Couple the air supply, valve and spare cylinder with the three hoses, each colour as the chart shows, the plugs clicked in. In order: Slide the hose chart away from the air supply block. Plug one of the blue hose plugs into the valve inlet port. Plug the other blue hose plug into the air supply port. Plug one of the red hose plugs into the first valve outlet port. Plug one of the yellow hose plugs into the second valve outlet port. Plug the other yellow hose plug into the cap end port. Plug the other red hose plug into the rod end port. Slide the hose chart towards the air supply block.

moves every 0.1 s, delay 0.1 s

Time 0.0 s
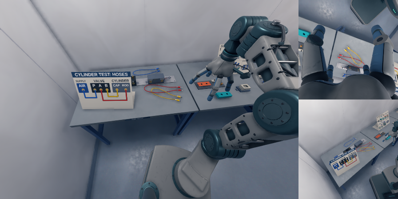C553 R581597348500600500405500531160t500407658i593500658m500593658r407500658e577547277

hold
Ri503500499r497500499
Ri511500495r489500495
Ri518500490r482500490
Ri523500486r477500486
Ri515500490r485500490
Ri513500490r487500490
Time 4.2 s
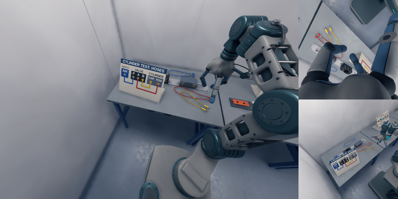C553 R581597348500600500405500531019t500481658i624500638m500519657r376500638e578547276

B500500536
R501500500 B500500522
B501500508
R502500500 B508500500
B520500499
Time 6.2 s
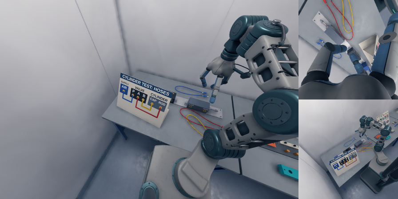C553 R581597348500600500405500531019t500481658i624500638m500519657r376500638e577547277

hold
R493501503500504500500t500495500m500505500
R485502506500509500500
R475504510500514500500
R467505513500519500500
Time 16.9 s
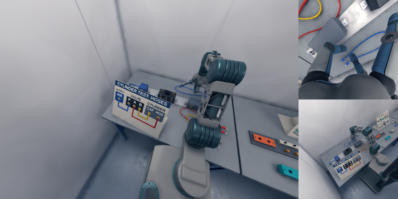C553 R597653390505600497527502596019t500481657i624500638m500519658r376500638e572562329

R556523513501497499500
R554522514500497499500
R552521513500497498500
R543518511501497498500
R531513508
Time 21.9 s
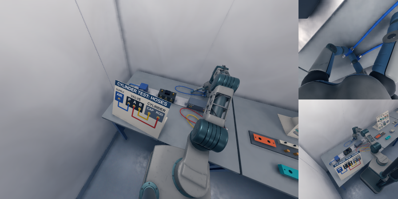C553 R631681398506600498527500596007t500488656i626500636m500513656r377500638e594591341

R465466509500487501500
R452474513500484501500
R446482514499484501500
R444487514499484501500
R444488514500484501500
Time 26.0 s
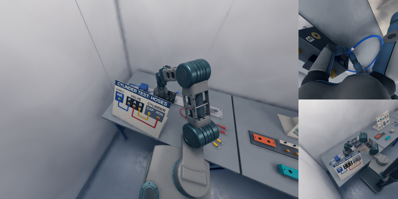C553 R523674384503600505407501538007t500488656i626500635m500513656r377500638e541562329

R502498508
hold
R501499504
hold
hold
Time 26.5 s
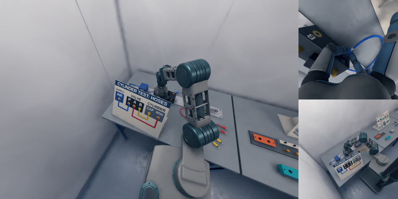C553 R524674385503600505407501538007t500487656i626500635m500513656r377500638e541563329

R502499506
R503500509
R504500511
R505499513
R505500514
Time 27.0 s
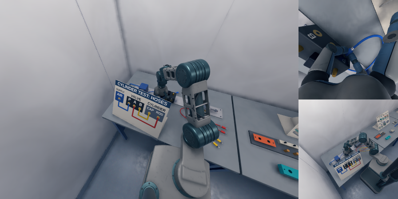C553 R524674386503600504407501537007t500487656i626500635m500513656r377500638e541563331

R505500514
hold
R504500512
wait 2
R502500506
R500500502
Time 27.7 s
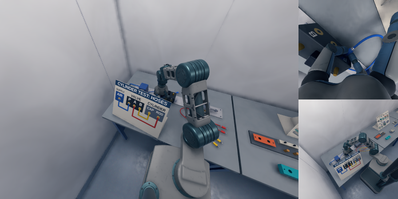C553 R525674387503600504407501537007t500487656i626500635m500513656r377500638e541564332

R499500499
R499500497
R499500497
R499500497
R498500497
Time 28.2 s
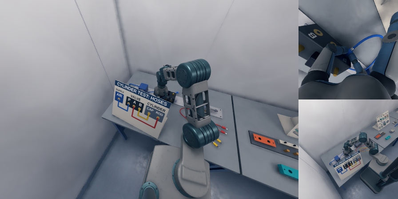C553 R524674386503600506408500538007t500488656i626500635m500513656r377500638e541563329

hold
hold
Rt500513493m500477486r498500499
R498500498t500501500m500501500r499500500
Rt500498500m500502500r501500501
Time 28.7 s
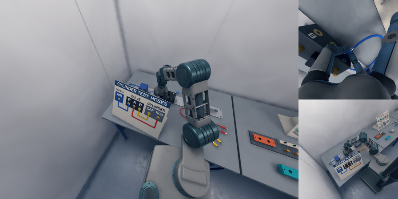C553 R524674386503600506408500538008t500487657i626500635m500514657r375500637e541563329

Rt500497500m500503500
R499501498t500498499
hold
R501500500
hold
hold
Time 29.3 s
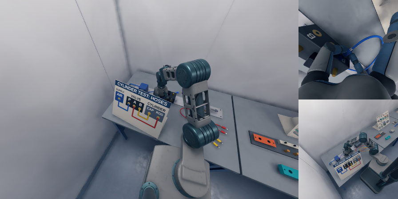C553 R524674385503600506407500538015t500483656i626500635m500517657r377500638e541563329

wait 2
R500500501
R500494500
R500483498
R503473495500504500500i499500501m500501500
R508468493499510501500t500499501
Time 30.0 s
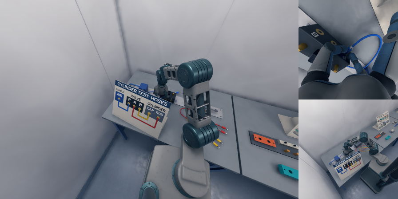C553 R524669385503600506408500538015t500483656i626500635m500517657r377500638e542561327

R516466497499516501500t500498501i498500502m500502500r499500500
R526465504498523501500
R535471514498528501500
R543482525498531501500
R547494533498531502500t500499500
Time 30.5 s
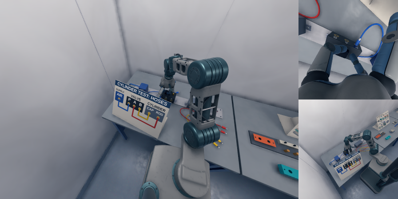C553 R536653387503600503429500570018t500482657i625500637m500519657r376500638e548556321

R548503536498531502500
R547510535499530501500
R545516533500529501500
R541522528501525501500
R535527522501521501500
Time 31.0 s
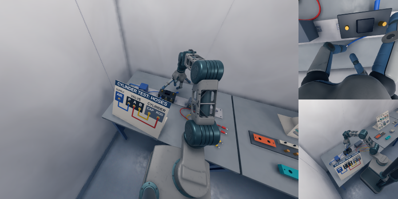C553 R561656405500600499476501597019t500481657i624500637m500519657r376500638e558566335

R527527514501516500500
R518523509501510500500
R510514505501505500500
R504506502
hold
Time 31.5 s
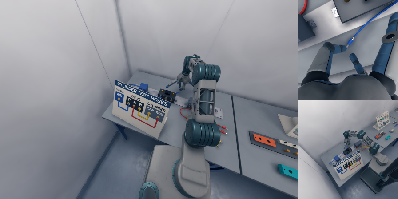C553 R572667410499600499497501600019t500481657i624500637m500519657r376500638e564576343

hold
hold
hold
R496508499500501500500
R493517498500502500500
R491525498
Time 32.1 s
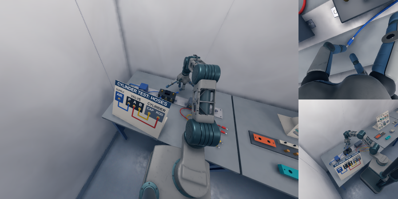C553 R571669410499600500498500600019t500481657i624500637m500519657r376500638e564577344

R492528499500501499500
R495526499
R498520500501501500500
R500512500
hold
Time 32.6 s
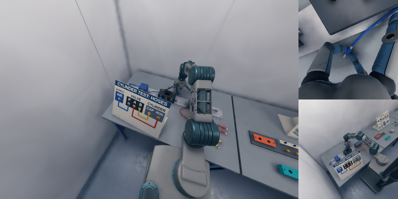C553 R568681410500600500500500600019t500481657i624500637m500519657r376500638e562581347

R500503500
Rt500503499i498500502m500495498r501500501
Rt500506497i496500504m500490495r505500504
Rt500508496i493500506m500487493r507500506
Rt500504498i493500506m500493497r507500506
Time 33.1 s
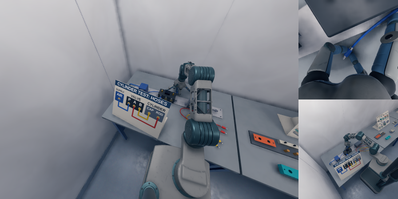C553 R568683410500600500500500600012t500484655i622500640m500515655r379500640e562582347

Rt500504499i493500505m500493497r507500505
Rt500505498i493500505m500491496r507500505
Rt500509496i493500505m500486492r507500505
Rt500518490i493500505m500473482r507500505
Rt500524484i493500505m500465472r507500505
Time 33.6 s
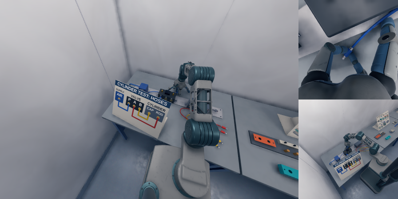C553 R568683410500600500500500600010t500485655i612500648m500513655r389500648e562582347

Rt500524484i493500504m500464472r507500504
Ri493500504
Ri493500504
Ri492500504r504500502
Rr505500502
Rt500522487i506500496m500465472r492500495
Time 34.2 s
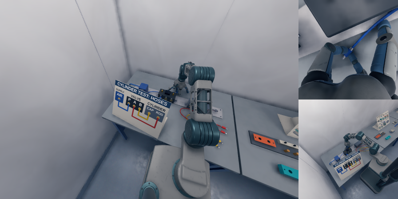C553 R568683410499600500500500600007t500486654i607500651m500512654r397500653e563582347

Ri516500488r485500490
Ri516500488r483500489
Ri516500487r485500488
Rr487500489
Ri505500496
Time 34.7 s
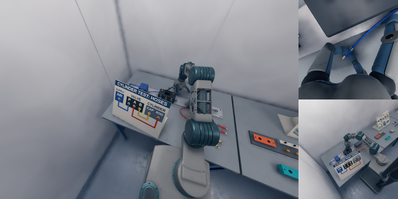C553 R568683410500600500500500600007t500486655i622500640m500512654r383500644e563582347

Ri501500499
hold
hold
hold
R500488501
R497474504499500500500
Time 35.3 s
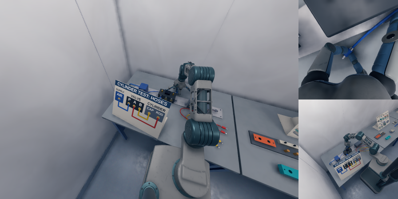C553 R568682410500600500500500600007t500486655i626500636m500512654r375500636e562582347

R489461508499498500500
R478457510500496499500
R466460506500492499500
R457467499500487499500
R452474493500484499500
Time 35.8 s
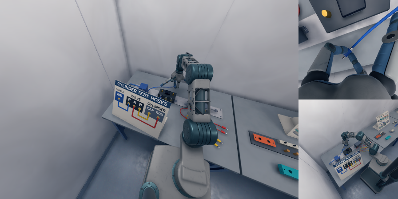C553 R557663413501600500492500600007t500485655i626500636m500512654r375500636e557576344

R449478489500482499500
R448482486500481499500
R448486485500481499500
R448491484500481499500
R447497483500481498500
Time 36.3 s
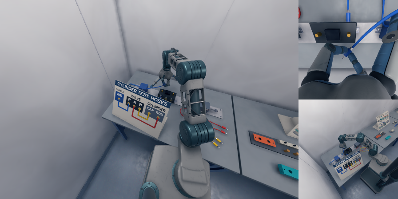C553 R530653407502600502459499591007t500485655i626500636m500512654r375500636e543569338

R447504482500481499500
R448508481500481499500
R449511482500481499500
R448513482501480499500
R449516485501480500500
